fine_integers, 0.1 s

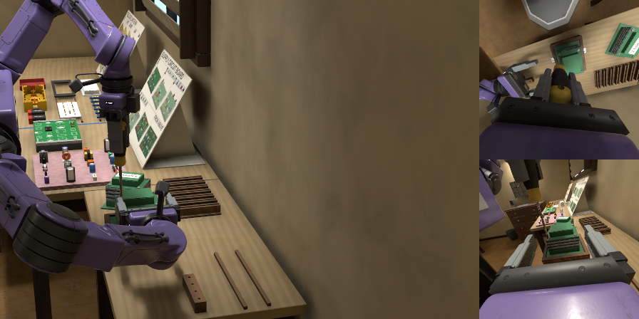R 379 -99 922, 2 100 0, 100 -2 0, 94. L 341 -21 1033, 0 0 -100, 47 88 0, 32. Base. Camera 120 -1618 1591, 28 90 -35, 96 -29 2
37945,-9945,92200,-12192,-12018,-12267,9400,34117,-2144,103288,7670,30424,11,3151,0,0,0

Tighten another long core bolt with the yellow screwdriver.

37951,-9905,92202,-12192,-12020,-12261,9400,34067,-1986,103078,15924,27039,-13,0,1,-15,2
